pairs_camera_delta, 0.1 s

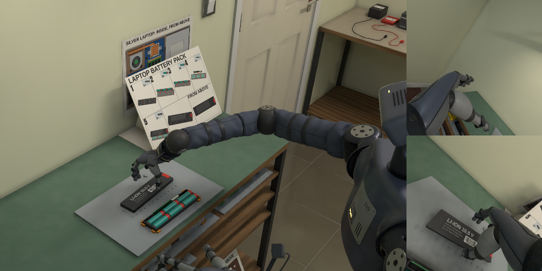R -183 151 1672, -7 83 55, -83 -35 43, 72, tips 15 3 125, 24 90 125, 7 90 126, -10 40 66, -21 40 60. L -37 250 1069, -59 -33 74, 79 -7 61, 96, tips 15 12 123, 21 -106 124, 4 -106 125, -13 -107 122, -28 -104 102. Camera 1113, 7 -83 -55

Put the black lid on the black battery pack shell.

R: position x=+0 y=+5 z=+3 thumb thumb_x=+0 thumb_y=+0 thumb_z=+0 index index_x=+0 index_y=+0 index_z=+0 middle middle_x=+0 middle_y=+0 middle_z=+0 ring ring_x=+0 ring_y=+0 ring_z=+0 little little_x=-1 little_y=+0 little_z=+0 | L: position x=+0 y=+0 z=+0
